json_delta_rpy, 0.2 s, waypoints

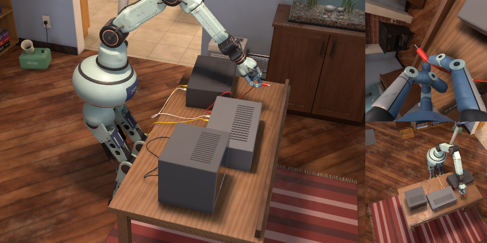R 703 67 176, 68 12 -72, -73 6 -68, 15, tips 0 28 101, 12 7 145, -4 2 142. Base. Camera 875 -1885 1307, -22 78 -58, 95 30 3

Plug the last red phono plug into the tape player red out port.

{"arm": {"position": {"x": -22.3, "y": -28.1, "z": 39.3}, "rotation": {"roll": 4.1, "pitch": -0.3, "yaw": 1.6}, "grip": 0.00, "thumb": {"thumb_x": 0.0, "thumb_y": -0.1, "thumb_z": 0.1}, "index": {"index_x": -5.6, "index_y": -0.8, "index_z": -1.5}, "middle": {"middle_x": 6.8, "middle_y": -1.1, "middle_z": -3.8}}, "base": {"forward": 0.1, "left": 0.0, "turn_left": 0.0}}
